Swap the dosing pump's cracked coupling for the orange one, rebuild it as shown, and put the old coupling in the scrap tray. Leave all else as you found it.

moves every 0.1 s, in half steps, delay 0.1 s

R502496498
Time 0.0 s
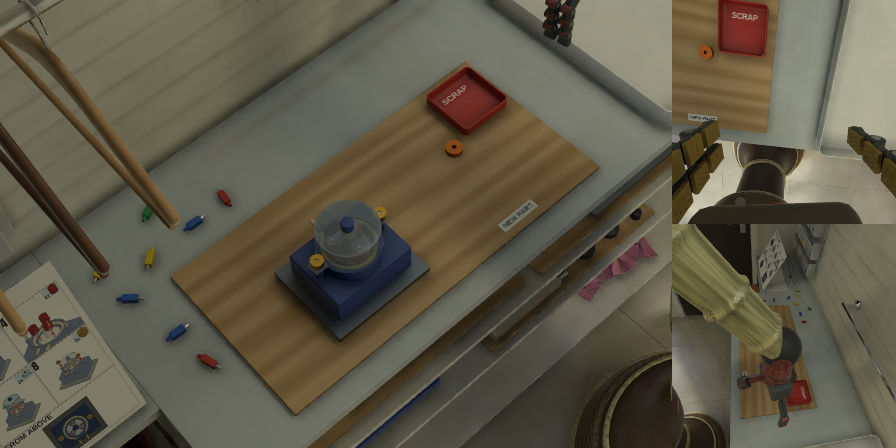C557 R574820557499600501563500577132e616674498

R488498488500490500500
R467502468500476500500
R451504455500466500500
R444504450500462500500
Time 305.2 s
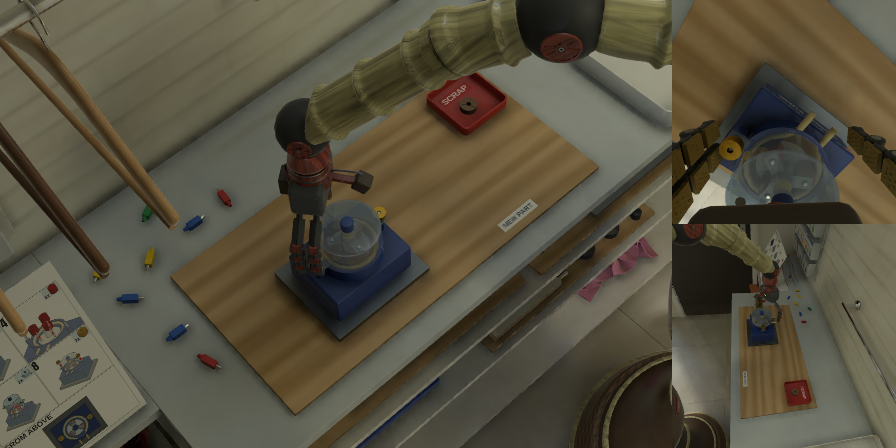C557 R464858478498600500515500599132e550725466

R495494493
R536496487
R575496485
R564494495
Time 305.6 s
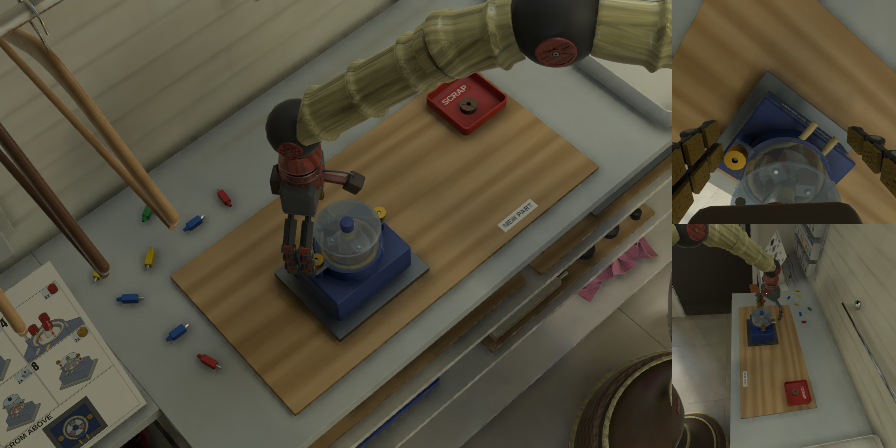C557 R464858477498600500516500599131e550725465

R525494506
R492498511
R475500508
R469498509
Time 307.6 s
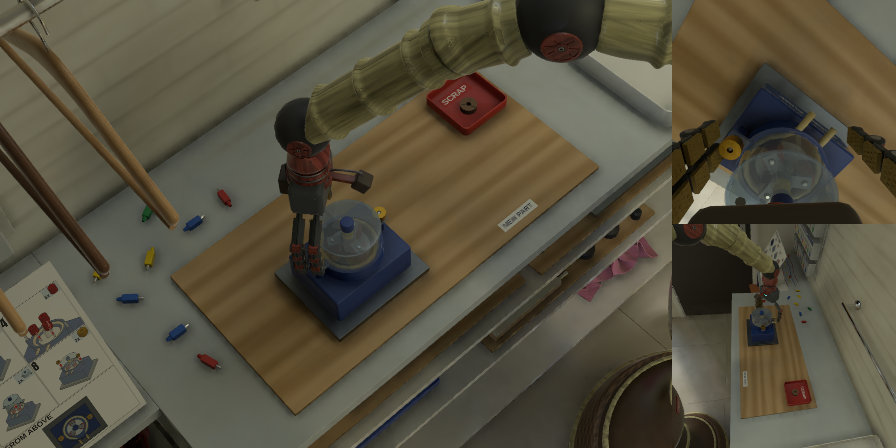C557 R464858478498600500515500599132e550725466

R495494493
R538496486
R575496487
R564494497
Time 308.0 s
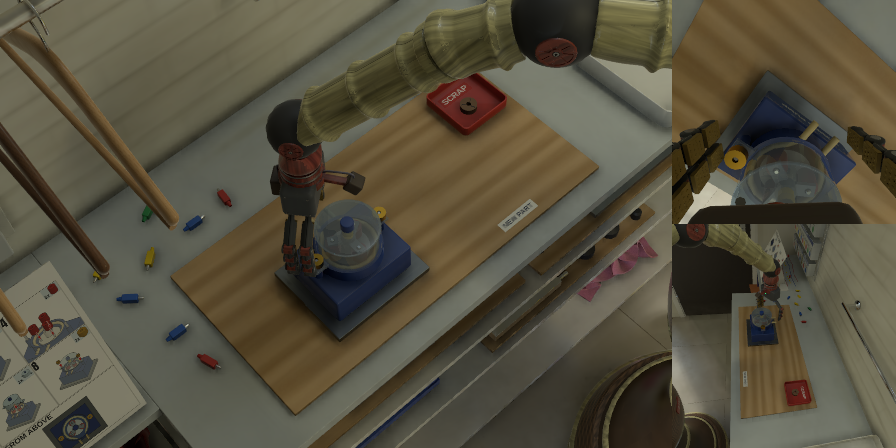C557 R464858477498600500516500599131e550725465

R525494506
R489498510
R475500508
R469498507
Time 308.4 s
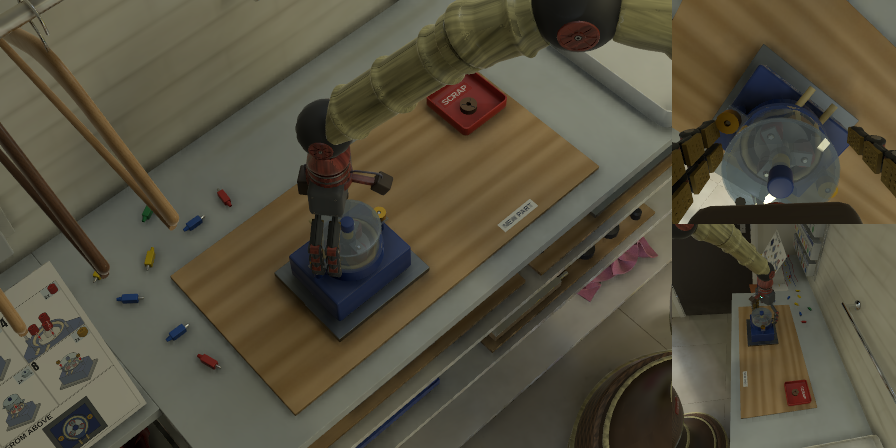C557 R471858477498600500515500599132e553721465

R471496506
R473494506
R475494506
R485494506
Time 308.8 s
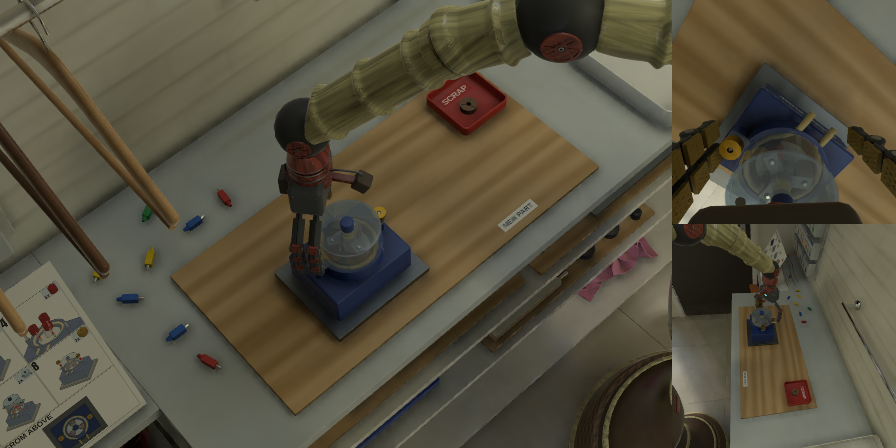C557 R464858478498600500515500599132e550725466

hold
R502494502
R502494502
hold
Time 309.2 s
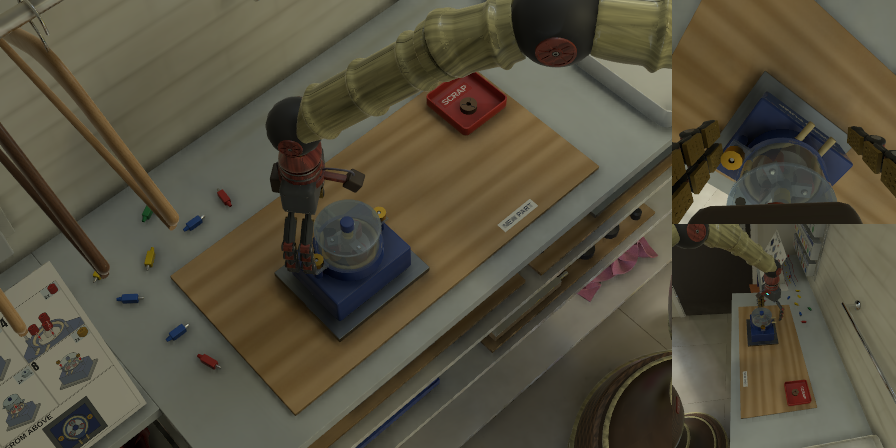C557 R462858478498600500516500599132e549727466

R497494496
R503494492
R538496486
R575498485
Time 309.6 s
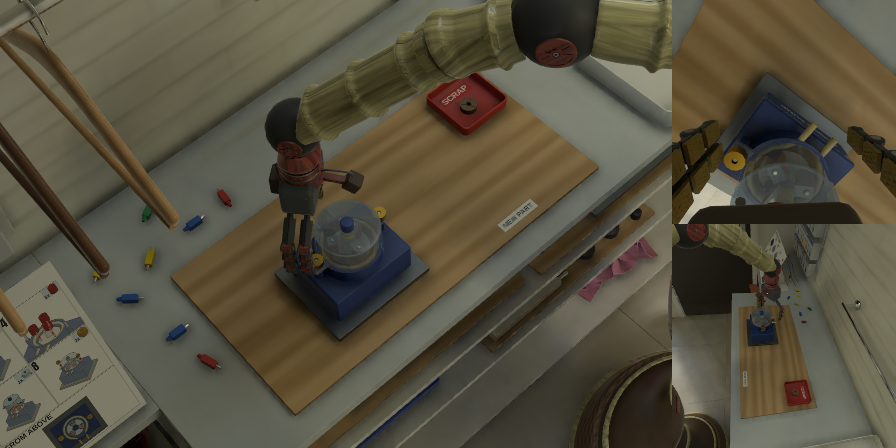C557 R462858478498600500516500599131e549727466

R564496495
R525494506
R492496511
R475500508
